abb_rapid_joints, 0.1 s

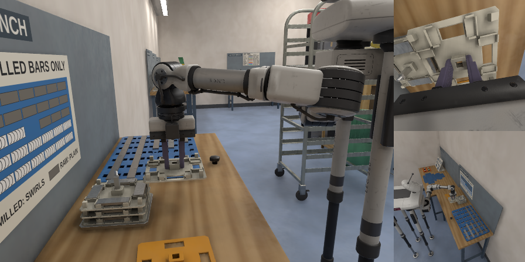R joints -87 104 82 105 74 94 55, 644 255 119, -1 -1 -100, -97 -26 1, 27. Torso joints 578. Base. Camera 462 926 377, 17 -95 -24, -99 -17 -3
MoveAbsJ [-86.6,104.1,82.3,104.8,74.0,93.9,55.2], vmax, fine, tool0;
g_MoveTo 27.3;
Set_torso [578.0];
Set_base [0.0,0.0,0.0];

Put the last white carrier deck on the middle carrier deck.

MoveAbsJ [-79.8,105.5,82.8,93.3,74.0,96.1,59.8], vmax, fine, tool0;
g_MoveTo 18.2;
